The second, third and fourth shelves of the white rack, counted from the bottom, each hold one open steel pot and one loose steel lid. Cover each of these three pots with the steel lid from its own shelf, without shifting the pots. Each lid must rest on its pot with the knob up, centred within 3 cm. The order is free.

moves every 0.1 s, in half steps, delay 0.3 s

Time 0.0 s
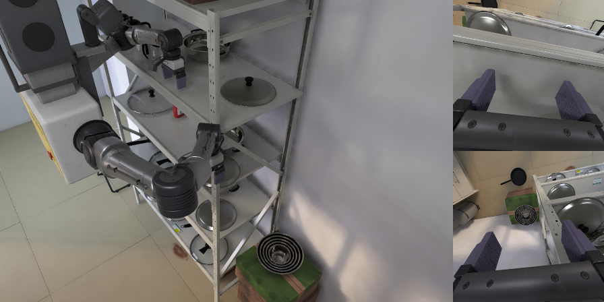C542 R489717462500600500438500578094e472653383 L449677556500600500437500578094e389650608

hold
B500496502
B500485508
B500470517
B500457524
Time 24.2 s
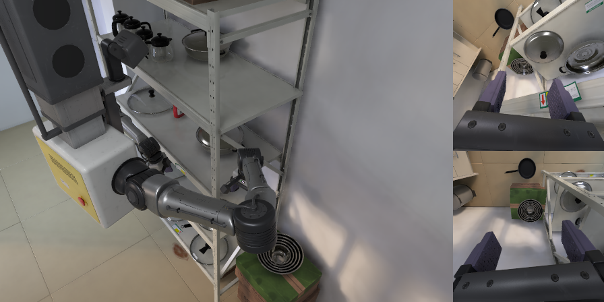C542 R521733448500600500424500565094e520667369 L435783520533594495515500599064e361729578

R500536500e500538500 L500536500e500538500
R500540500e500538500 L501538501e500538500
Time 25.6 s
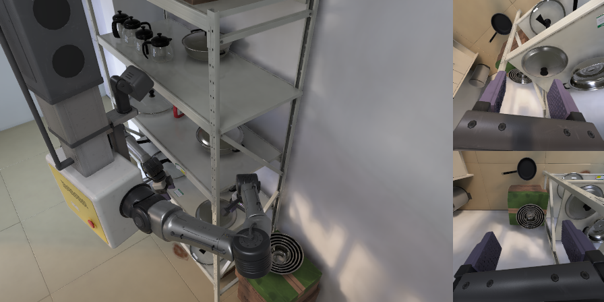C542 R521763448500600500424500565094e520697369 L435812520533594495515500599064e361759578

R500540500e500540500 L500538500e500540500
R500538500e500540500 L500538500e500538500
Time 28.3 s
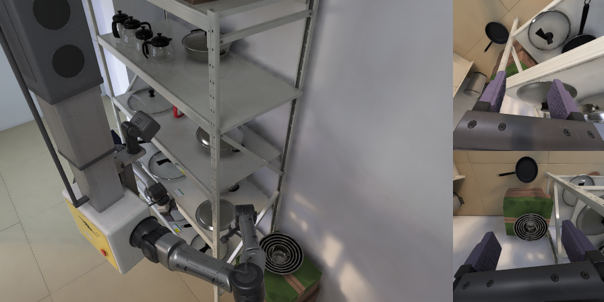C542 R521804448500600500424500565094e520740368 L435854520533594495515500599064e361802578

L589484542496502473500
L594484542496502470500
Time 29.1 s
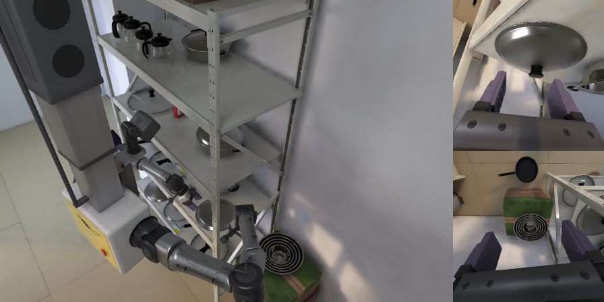C542 R521804448500600500424500565094e520740368 L469848535564576488518500598064e367801578

L521500507
L507502501500500497500
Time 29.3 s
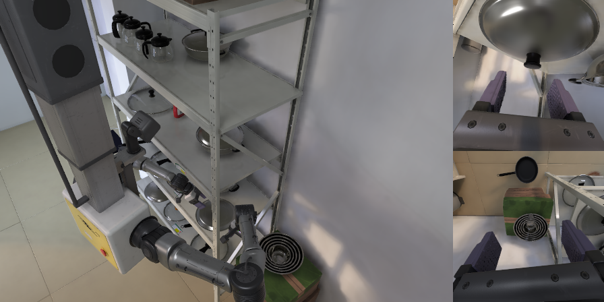C542 R521804448500600500424500565094e520740368 L478848538571569487518500598064e371803576

hold
hold
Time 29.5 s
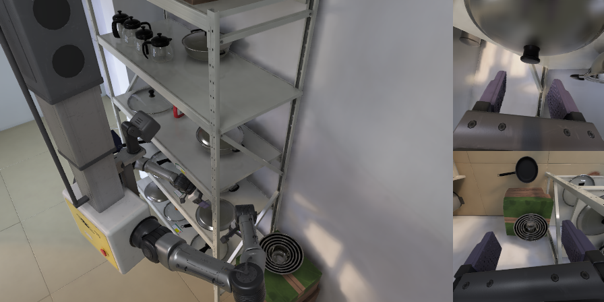C542 R521804448500600500424500565094e520740368 L482848539575565486518500598064e372805575

L511508497
L526520495
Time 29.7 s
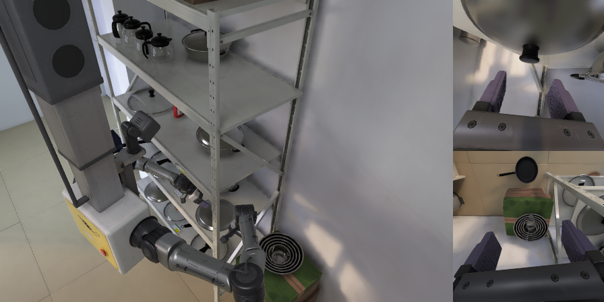C542 R521804448500600500424500565094e520740368 L483848539575565486518500598064e373805575

L541536491
L550546491
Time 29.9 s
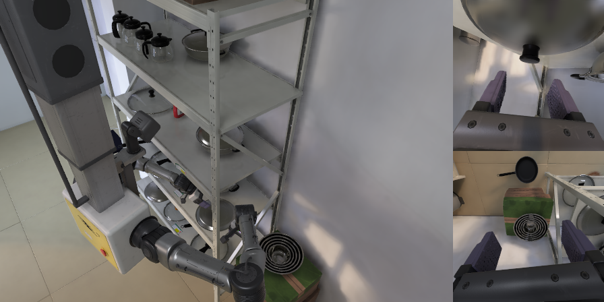C542 R521804448500600500424500565094e520740368 L483848539575565486518500598064e373805575

L544544491
L531538495500500500460
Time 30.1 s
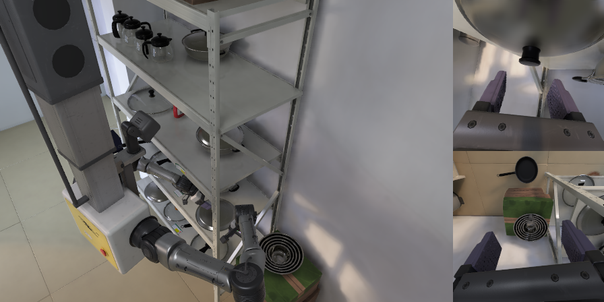C542 R521804448500600500424500565094e520740368 L486851538575565486518500598064e375806574

L520528497500500500460
L513520499500500500460
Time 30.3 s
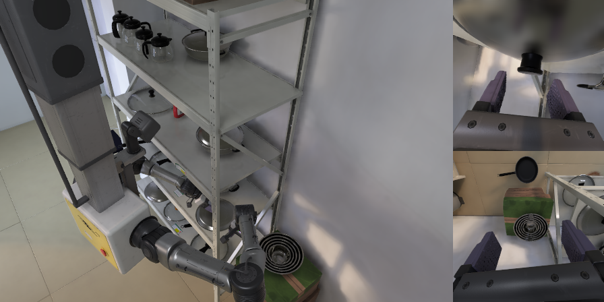C542 R521804448500600500424500565094e520740368 L492856537575565486518500598064e381808571

L509510497
L501504499500500500460
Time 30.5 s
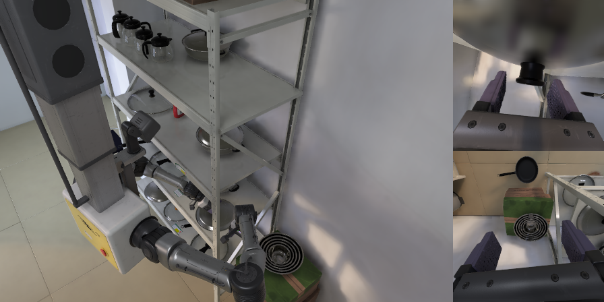C542 R521804448500600500424500565094e520740368 L495860537575565486518500598064e384810569

L499500501500500500460
L499500501500500500461
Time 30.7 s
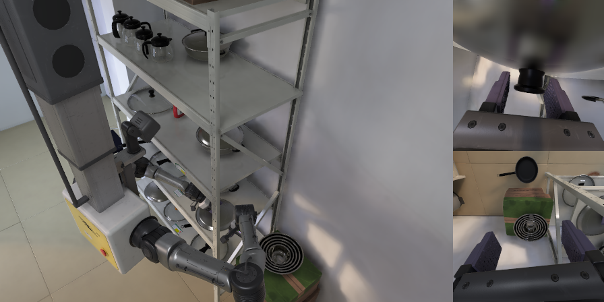C542 R521804448500600500424500565094e520740368 L496861536575565486519500598050e386811567

hold
hold
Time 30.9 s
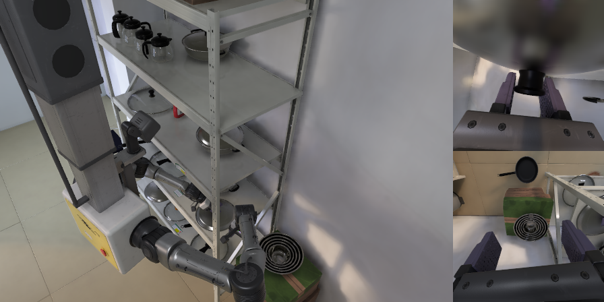C542 R521804448500600500424500565094e520740368 L496862536575565486519500598038e386811567

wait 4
L500500503
hold
hold
hold
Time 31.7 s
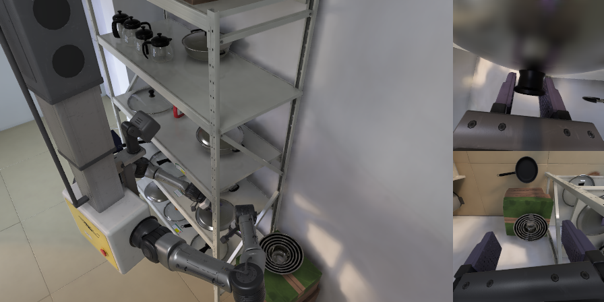C542 R521804448500600500424500565094e520740368 L496862536575565486519500598038e386811567

L500480497500496500500
L500454494500492500500
L500428494500486500500
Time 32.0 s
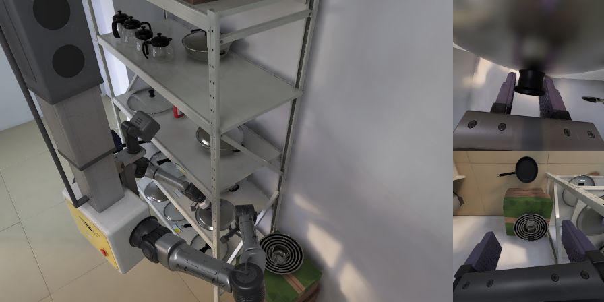C542 R521804448500600500424500565094e520740368 L496862537575565486519500598038e386811567

L500416500500480500500
L500424506500480500500
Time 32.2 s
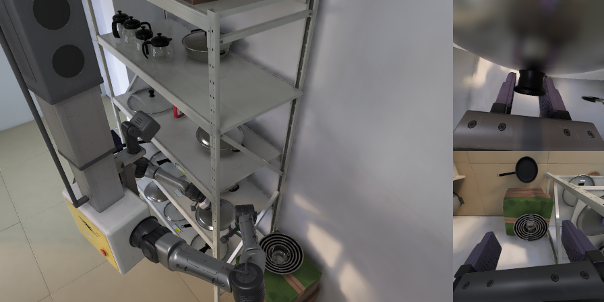C542 R521804448500600500424500565094e520740368 L496860536575565487518500598038e386811567

L503446509500484500500
L503472506
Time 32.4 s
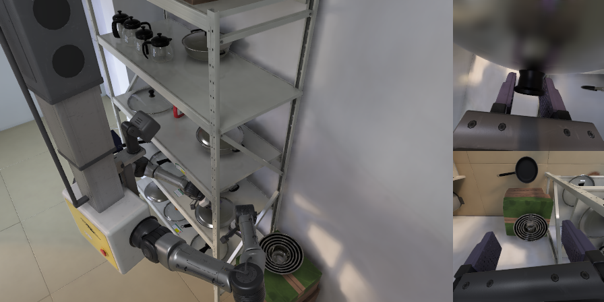C542 R521804448500600500424500565094e520740368 L496853536575565490513500599038e385810568

L501490501
hold
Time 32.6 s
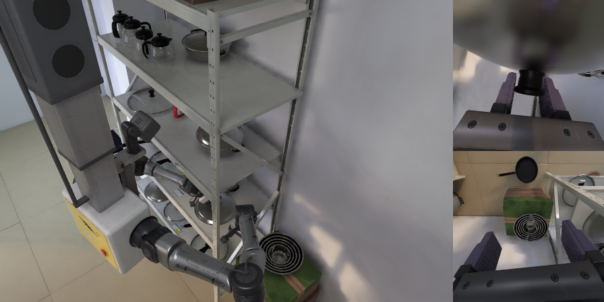C542 R521804448500600500424500565094e520740368 L496845536576565496505500600038e385809569

hold
hold
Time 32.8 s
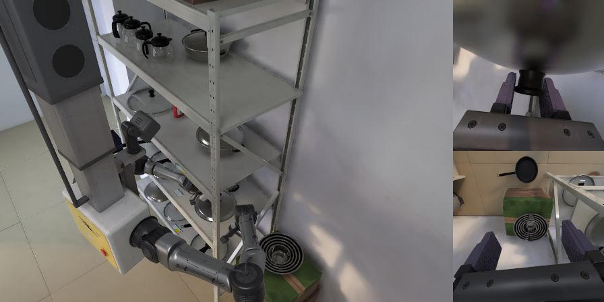C542 R521804448500600500424500565094e520740368 L496841537576565499501500600038e386808569

L501500521500494500500
L502500545500488500500
L503500572500482500500
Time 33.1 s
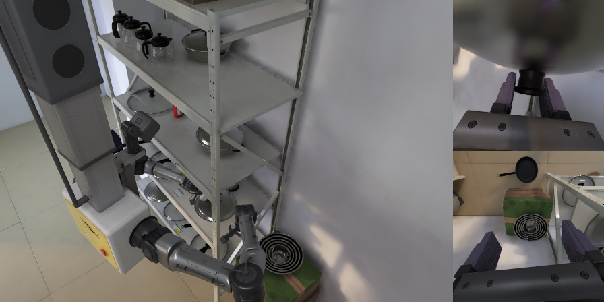C542 R521804448500600500424500565094e520740368 L496841537576565499501500600038e386808569

L505502593501478499500
L504502610501474499500
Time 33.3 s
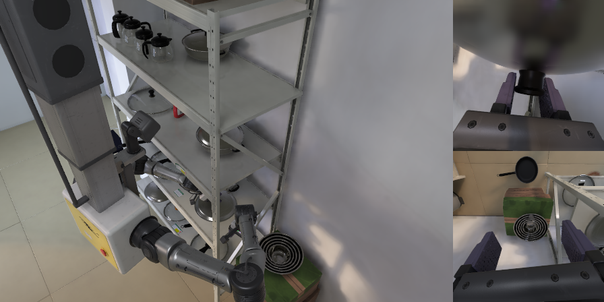C542 R521804448500600500424500565094e520740368 L496841538576565500500500600038e385808570

L504500616500472500500
L504500616500470500500
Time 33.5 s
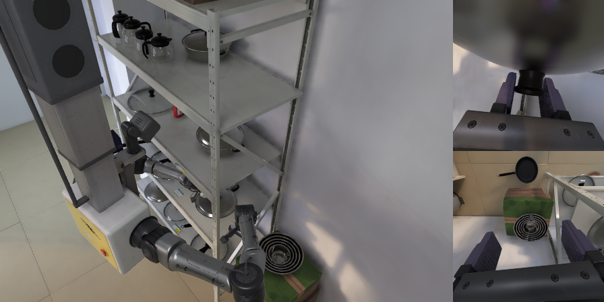C542 R521804448500600500424500565094e520740368 L496841546576565505494500600038e384807570

L506500615500470500500e506498500
L506502615500470500500
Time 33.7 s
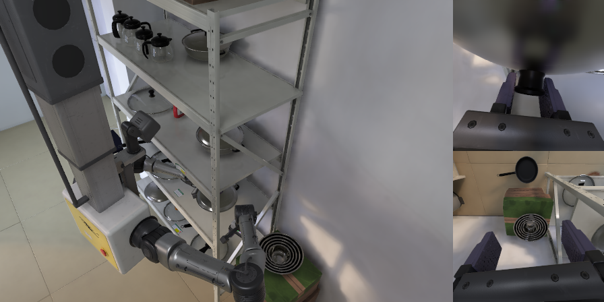C542 R521804448500600500424500565094e520740368 L497842557575565512484500599038e383806571

L504502613500472500500
L504500605500476500500
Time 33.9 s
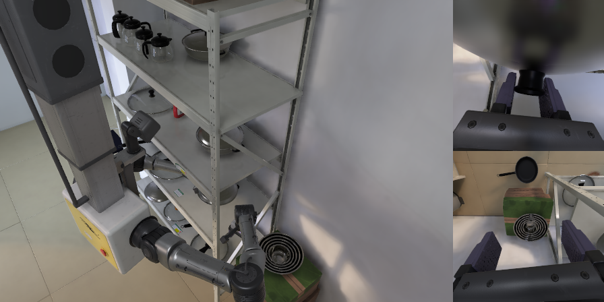C542 R521804448500600500424500565094e520740368 L497842570574565520474500597038e383805572

L503502589500480500500
L502510557501488499500
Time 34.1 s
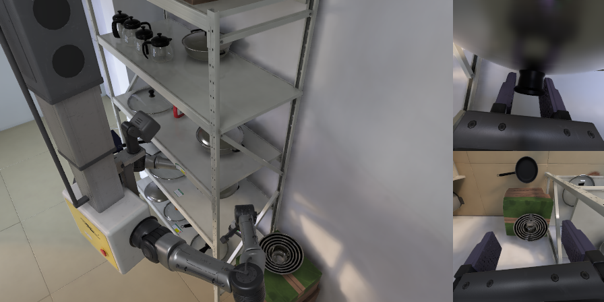C542 R521804448500600500424500565094e520741368 L498842582571565528463500593038e384805572

L501518527
L501522507
